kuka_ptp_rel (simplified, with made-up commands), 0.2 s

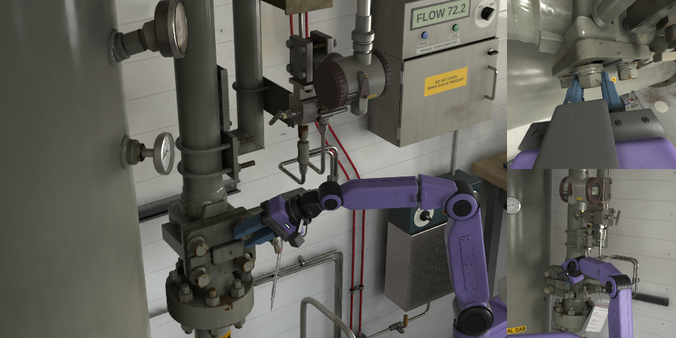R joints -49 36 5 87 -12 29 81, 586 192 1312, 85 9 -51, -43 -44 -79, 31. Camera 150 1709 2285, 23 -86 -46, -97 -25 -3

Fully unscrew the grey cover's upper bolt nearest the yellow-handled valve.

PTP_REL {A1 -0.09, A2 -0.03, A3 0.16, A4 -0.38, A5 -0.42, A6 0.61, A7 -0.02}
GRIP(21.1)
